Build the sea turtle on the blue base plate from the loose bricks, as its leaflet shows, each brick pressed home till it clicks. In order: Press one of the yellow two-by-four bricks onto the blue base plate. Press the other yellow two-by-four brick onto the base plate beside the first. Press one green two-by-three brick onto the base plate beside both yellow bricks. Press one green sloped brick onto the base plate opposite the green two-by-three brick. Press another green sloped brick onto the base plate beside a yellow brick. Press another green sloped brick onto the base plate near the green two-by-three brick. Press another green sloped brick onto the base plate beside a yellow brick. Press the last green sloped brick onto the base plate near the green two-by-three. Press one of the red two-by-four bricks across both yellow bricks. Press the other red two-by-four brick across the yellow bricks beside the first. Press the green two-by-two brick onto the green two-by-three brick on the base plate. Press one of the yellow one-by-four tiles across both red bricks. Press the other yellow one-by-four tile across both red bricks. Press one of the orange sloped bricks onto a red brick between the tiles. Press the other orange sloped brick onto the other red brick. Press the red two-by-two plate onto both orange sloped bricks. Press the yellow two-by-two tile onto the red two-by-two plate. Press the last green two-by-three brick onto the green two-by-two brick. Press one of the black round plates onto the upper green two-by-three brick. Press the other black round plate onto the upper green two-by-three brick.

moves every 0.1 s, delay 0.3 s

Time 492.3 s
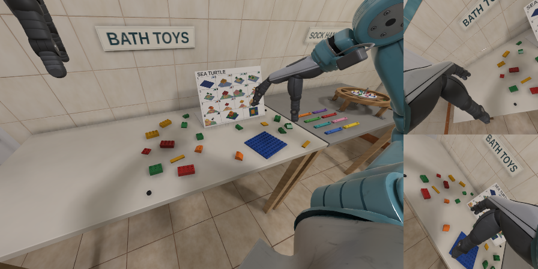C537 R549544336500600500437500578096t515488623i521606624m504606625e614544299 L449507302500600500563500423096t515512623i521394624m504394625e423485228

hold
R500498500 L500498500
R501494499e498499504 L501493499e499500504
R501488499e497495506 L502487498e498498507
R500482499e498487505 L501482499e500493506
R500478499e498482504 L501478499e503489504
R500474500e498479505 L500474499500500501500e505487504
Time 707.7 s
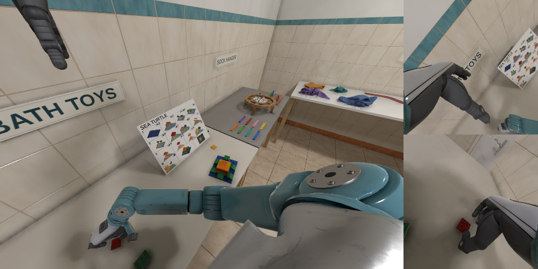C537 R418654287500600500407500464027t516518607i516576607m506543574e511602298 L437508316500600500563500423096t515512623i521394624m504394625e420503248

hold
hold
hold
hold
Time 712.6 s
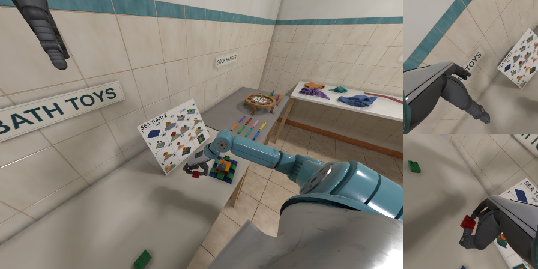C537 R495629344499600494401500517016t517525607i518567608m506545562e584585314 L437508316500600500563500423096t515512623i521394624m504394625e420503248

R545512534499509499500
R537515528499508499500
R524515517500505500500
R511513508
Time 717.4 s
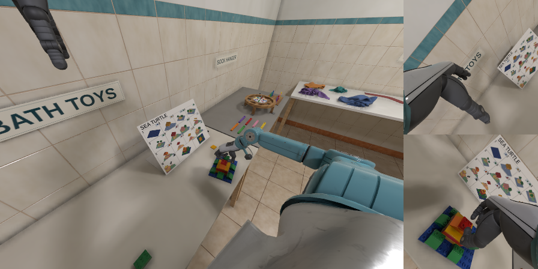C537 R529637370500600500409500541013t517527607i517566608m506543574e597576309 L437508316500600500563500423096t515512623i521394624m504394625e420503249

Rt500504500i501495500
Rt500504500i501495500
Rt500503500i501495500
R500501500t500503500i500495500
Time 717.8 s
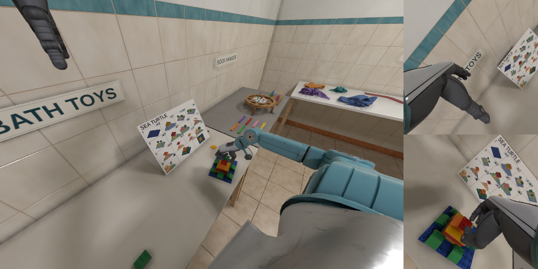C537 R529638370500600500409500541007t518530607i518560608m506543574e597576309 L437508316500600500563500423096t515512623i521394624m504394625e420503249

R500502500t500504500i500496500
R500504500t500504500
R500507500t500504500
R500510500t500503500
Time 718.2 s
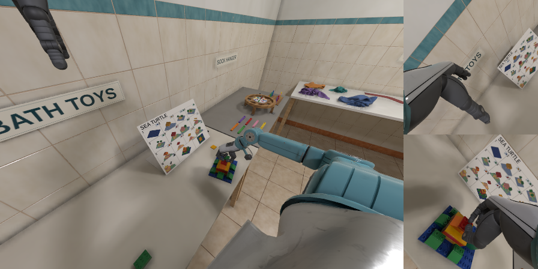C537 R529638370500600500409500541000t518534607i519553608m506543574e597577309 L437508316500600500563500423096t515512623i521394624m504394625e420503248

R500511499t500504500
R501513499
R501512499t500503501
Rt500503501
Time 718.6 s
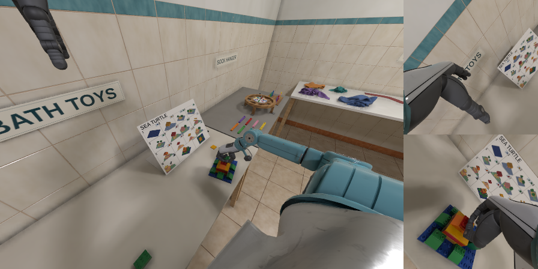C537 R529640370500600500409499541000t518538606i519551608m506543574e596578309 L437508316500600500563500423096t515512623i521394624m504394625e420503249

Ri500500501
hold
R502511499t500497501i499506501
R502506499t500491501i498513501
R501500499t500489502i498514502
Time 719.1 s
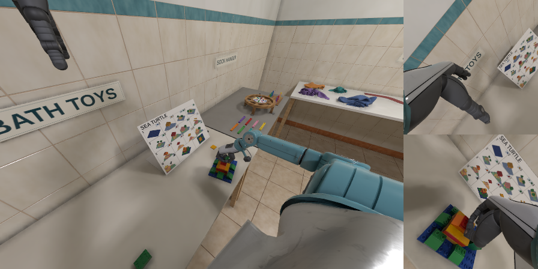C537 R528641371499600501409499541000t518540605i519551607m506543574e596578309 L437508316500600500563500423096t515512623i521394624m504394625e420504249

R500494499t501488503i498513502
R501489499t500492502i498508501
R500484500t500499500i500499500
R500483500t500503500i501495500
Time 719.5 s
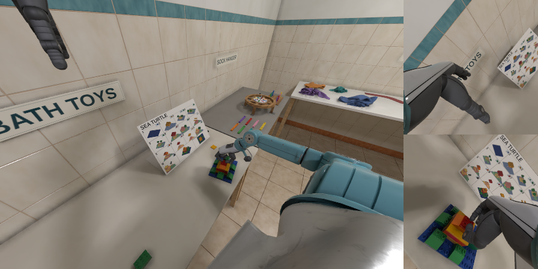C537 R529640370500600500409500541006t518533606i518563607m506543575e596578308 L437508316500600500563500423096t515512623i521394624m504394625e420503248

R500486500
R500491500t500503500
hold
R500499500
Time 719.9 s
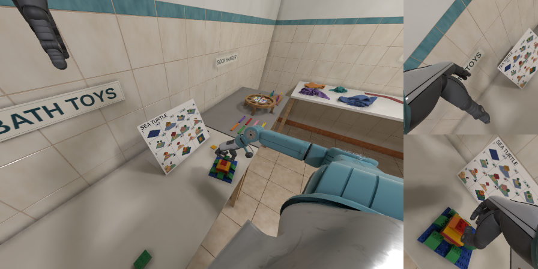C537 R529633370500600500409500541008t518531607i518563608m506543575e598574309 L437508316500600500563500423096t515512623i521394624m504394625e420503248

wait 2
B500499501
B497496508
B491490520
B485482534
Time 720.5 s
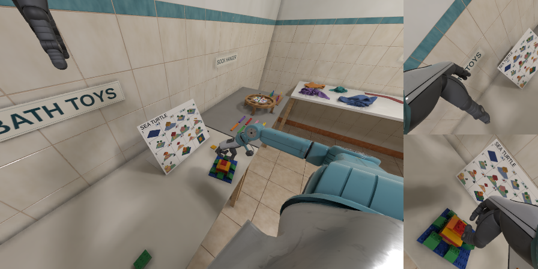C537 R529632370500600500409500541005t518532607i518562608m506543575e598573309 L437508316500600500563500423096t515512623i521394624m504394625e420503248

B480475547
B476469557
B473465564
B472463569
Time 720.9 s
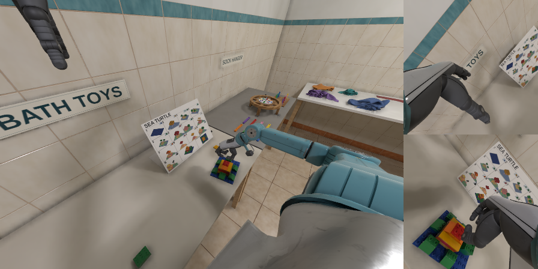C537 R529632370500600500409500541005t518532607i518562608m506543575e599573309 L437508316501600500563500423096t515512623i521394624m504394625e421503249

B472462571
B472462569
B474465564
B477470557
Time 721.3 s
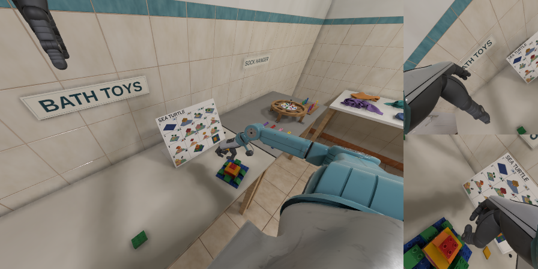C537 R529632370500600500409500541005t518532607i518562608m506543575e598573310 L437508316500600500563500423096t515512623i521394624m504394625e420503249

B481476547
B486482535
B492489521
hold
